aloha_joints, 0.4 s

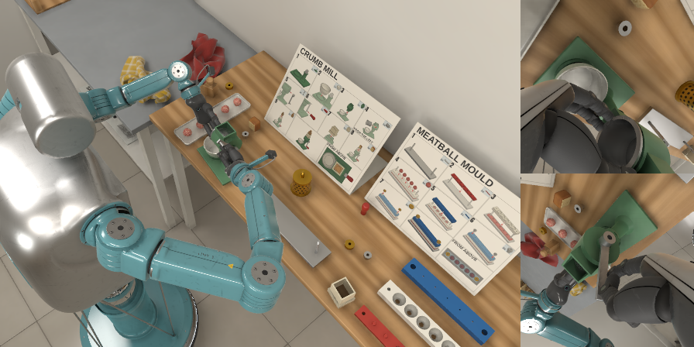R joints 80 58 -92 115 134 -28 111, 436 -55 1101, 7 97 23, 10 22 -97, 0, tips 32 78 94, 29 108 122, 5 40 64. L joints 44 20 -29 80 84 -87 112, 504 44 1001, -12 -99 0, -2 0 100, 61, tips 16 -10 124, 24 -86 126, 5 -85 126. Torso joints 358. Base. Camera -13 -752 2150, 37 42 -83, 76 -65 1
[0.770, 0.354, -0.499, 1.389, 1.462, -1.517, 1.953, 0.63, 0.016, -0.010, 0.124, 0.024, -0.086, 0.126, 0.005, -0.085, 0.126, 1.401, 1.021, -1.602, 2.008, 2.330, -0.484, 1.937, 0.00, 0.032, 0.078, 0.094, 0.029, 0.108, 0.122, 0.005, 0.040, 0.064, 0.358, 0.000, 0.000, 0.000]

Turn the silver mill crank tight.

[0.770, 0.354, -0.500, 1.389, 1.460, -1.515, 1.950, 0.48, 0.013, -0.027, 0.122, 0.023, -0.076, 0.125, 0.005, -0.078, 0.125, 1.401, 1.017, -1.586, 1.994, 2.337, -0.484, 1.929, 0.00, 0.033, 0.078, 0.095, 0.029, 0.106, 0.122, 0.005, 0.040, 0.064, 0.358, 0.000, 0.000, 0.000]
